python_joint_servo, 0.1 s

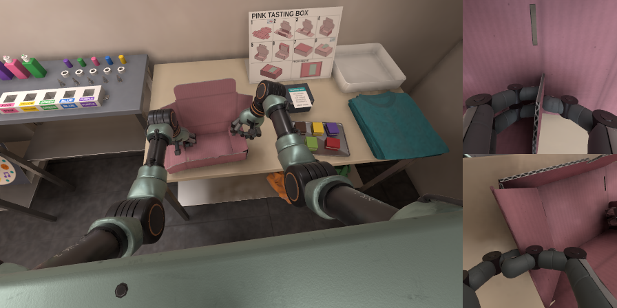R joints 32 -5 58 19 -90 -75, 577 -98 60, 0 40 -92, 21 90 39, 11, tips 0 -30 129, 12 -22 98, -12 17 150. L joints 26 -10 60 -3 -73 -87, 600 120 10, 23 -12 -96, 4 99 -11, 0, tips 0 10 127, 12 -5 129, -12 -5 130. Torso joints 803. Base. Camera 111 -9 747, 49 -6 -87, -13 -99 0
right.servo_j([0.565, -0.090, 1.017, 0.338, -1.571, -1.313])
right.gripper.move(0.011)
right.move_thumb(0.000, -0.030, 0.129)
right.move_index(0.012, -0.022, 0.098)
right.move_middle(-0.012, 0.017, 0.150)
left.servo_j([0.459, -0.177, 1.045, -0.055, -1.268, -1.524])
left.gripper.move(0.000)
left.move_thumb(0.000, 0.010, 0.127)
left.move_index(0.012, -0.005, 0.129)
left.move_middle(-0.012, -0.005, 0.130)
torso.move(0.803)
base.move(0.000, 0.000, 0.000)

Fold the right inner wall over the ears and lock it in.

right.servo_j([0.575, -0.099, 0.975, 0.330, -1.551, -1.369])
right.gripper.move(0.000)
right.move_thumb(0.000, -0.026, 0.129)
right.move_index(0.012, -0.021, 0.098)
right.move_middle(-0.012, 0.003, 0.147)
left.servo_j([0.469, -0.171, 1.005, -0.043, -1.249, -1.525])
left.move_thumb(0.000, 0.002, 0.124)
left.move_index(0.012, 0.004, 0.125)
left.move_middle(-0.012, 0.003, 0.127)
torso.move(0.802)
